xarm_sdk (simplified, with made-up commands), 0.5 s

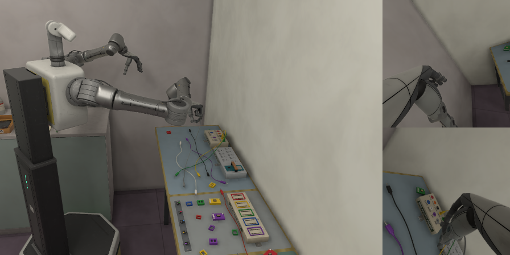R 700 -325 150, 4 -36 -93, 97 -22 13, 0, tips 18 39 122, 20 60 123, 7 49 67, -11 47 60. L 636 224 334, 0 0 -100, -100 0 0, 104, tips 9 10 133, 25 -112 135, 7 -113 135, -11 -113 131. Base. Camera -545 -1464 901, 65 63 -42, 71 -70 5
right.set_servo_cartesian([700.3, -325.2, 150.2, 172.2, 20.1, 74.5])
right.set_gripper_position(0)
right.move_thumb(17.9, 39.4, 121.7)
right.move_index(19.8, 59.7, 123.1)
right.move_middle(7.0, 48.7, 67.3)
right.move_ring(-10.9, 46.9, 59.9)
left.set_servo_cartesian([636.4, 223.5, 334.4, 179.9, 0.1, -90.0])
left.set_gripper_position(850)
left.move_thumb(8.8, 9.9, 133.1)
left.move_index(24.9, -112.5, 134.8)
left.move_middle(6.5, -112.6, 135.3)
left.move_ring(-11.3, -113.2, 131.3)
base.move(0.0, 0.0, 0.0)

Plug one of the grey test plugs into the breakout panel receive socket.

right.set_servo_cartesian([769.0, -393.5, 131.8, 174.4, 47.0, 82.6])
right.set_gripper_position(2)
right.move_thumb(20.9, 61.6, 111.7)
right.move_index(23.6, 39.4, 110.3)
right.move_ring(-10.9, 47.0, 59.9)
left.set_servo_cartesian([636.5, 223.5, 334.4, 179.9, 0.0, -90.0])
base.move(0.0, -0.1, 0.0)
